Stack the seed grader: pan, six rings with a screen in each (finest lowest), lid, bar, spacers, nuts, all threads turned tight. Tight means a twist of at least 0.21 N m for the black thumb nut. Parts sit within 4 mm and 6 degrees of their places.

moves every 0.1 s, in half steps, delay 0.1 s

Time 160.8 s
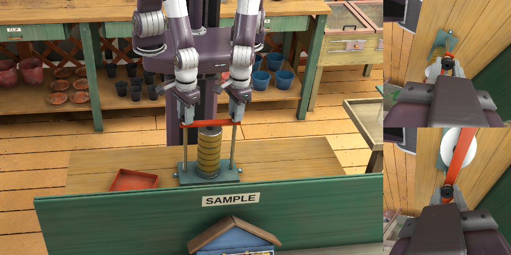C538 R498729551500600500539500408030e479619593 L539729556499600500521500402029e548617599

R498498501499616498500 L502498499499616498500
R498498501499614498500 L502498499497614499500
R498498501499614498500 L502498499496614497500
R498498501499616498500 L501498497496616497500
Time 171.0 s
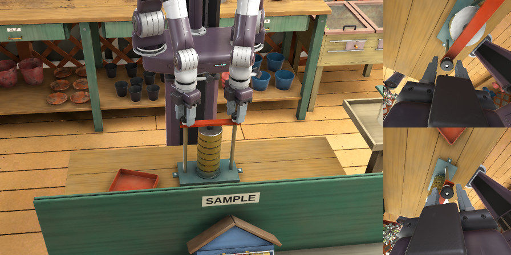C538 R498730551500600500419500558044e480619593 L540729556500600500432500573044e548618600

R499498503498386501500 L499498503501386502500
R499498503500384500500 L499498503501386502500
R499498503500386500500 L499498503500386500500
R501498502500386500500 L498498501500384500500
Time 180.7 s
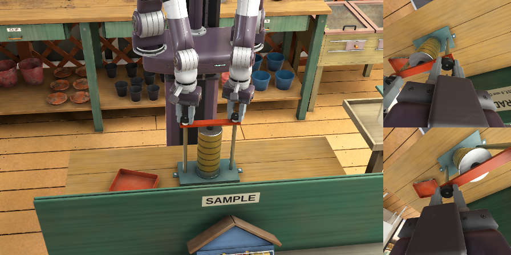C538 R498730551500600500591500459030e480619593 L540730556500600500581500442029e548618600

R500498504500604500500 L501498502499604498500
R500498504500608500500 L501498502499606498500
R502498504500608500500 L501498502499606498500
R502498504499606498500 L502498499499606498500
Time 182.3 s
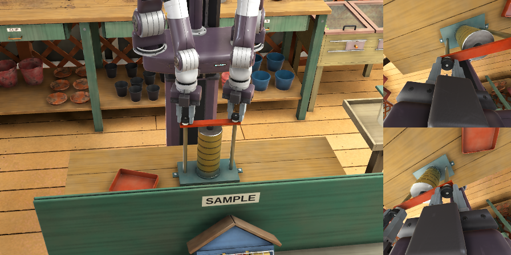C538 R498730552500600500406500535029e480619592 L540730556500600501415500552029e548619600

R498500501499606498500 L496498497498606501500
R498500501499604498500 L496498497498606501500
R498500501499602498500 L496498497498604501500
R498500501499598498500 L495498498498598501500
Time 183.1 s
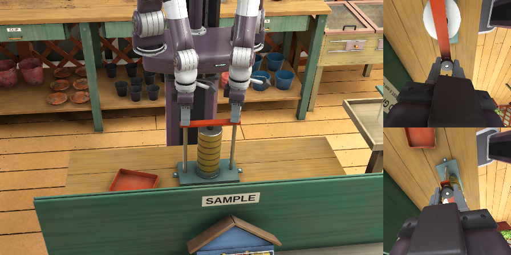C538 R498731551501600501513499599030e480619592 L539730556500600500531500595031e548619600

R499498503498514501500
hold
R501498502500500500500
hold
R501498502500504500500 L499498498497506499500
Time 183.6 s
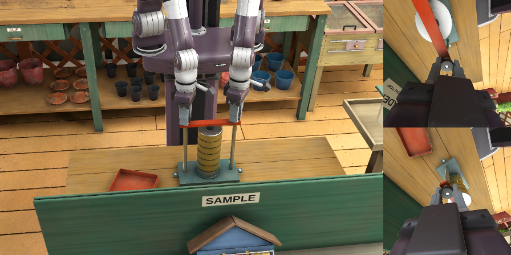C538 R498731551500600500524500597029e480619593 L540730556499600500541500591031e548619600

R501498502500524500500 L499498498497526499500
R501498502500544500500 L499498498497544499500
R499498503500538500500 L501498497498536501500
hold
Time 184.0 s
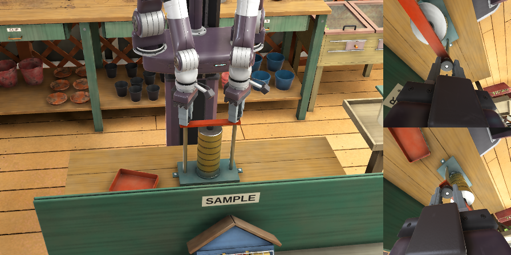C538 R498731551500600500541500591029e480619593 L540730556500600500559500581030e548619600

L499498498
hold
R499498503500506500517 L499498498499502498516
hold
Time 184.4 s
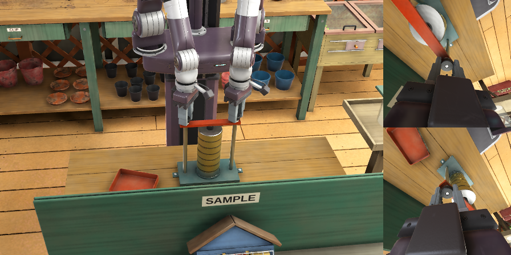C538 R498731551500600500543500590040e480619593 L540730556500600500561500579035e548619600

hold
hold
L500496504
R499484503 L500484504
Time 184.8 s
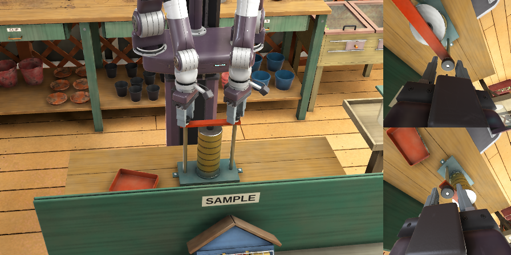C538 R498730551500600500544500590046e480619593 L540730556500600500561500579046e548619600

R499468503500500500525 L502468504498500501524
R493450503 L508450503
R481438502 L518438505
R457440498 L542442509
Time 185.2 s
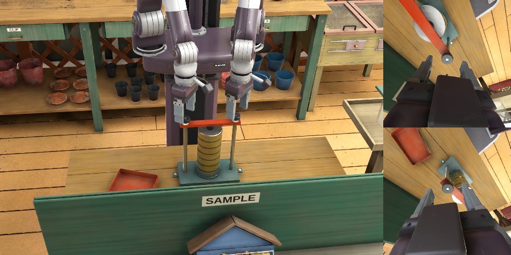C538 R496721551500600500544500590071e477614598 L541720556499600499561501579070e550614605

R433452495 L566452513
R416464492 L583464511
R413474491 L588474511
R430484494 L570484511
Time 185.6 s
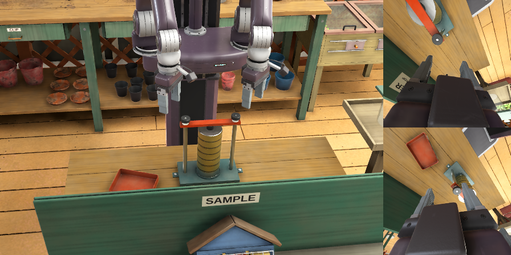C538 R480713549501600500545499590071e469610602 L557713558499600499561501579070e557610611

R453490498 L548490508
R476496501 L522496505
L508498503
hold
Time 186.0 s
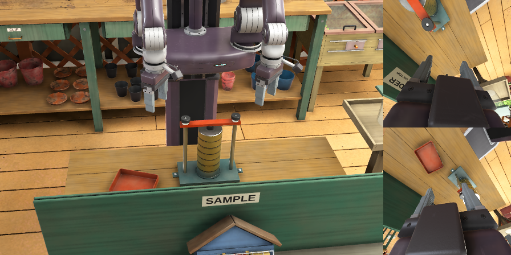C538 R474712549501600500544500590071e466610602 L563711559499600499561501579070e559609612

R499498503
hold
hold
hold
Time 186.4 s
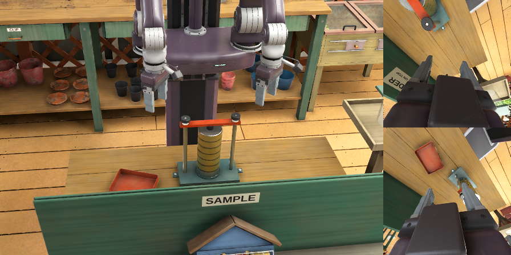C538 R474712549500600500544500590071e466610602 L563711559499600499561501579070e559609612

hold
hold
hold
hold
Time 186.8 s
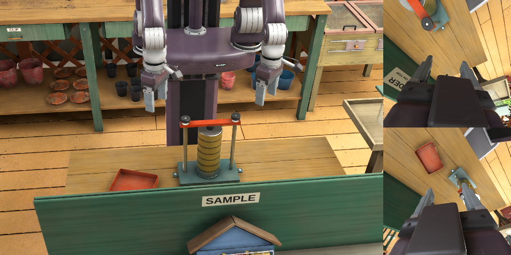C538 R474712549500600500544500590071e466610602 L563711558499600499561501579070e559609612

done
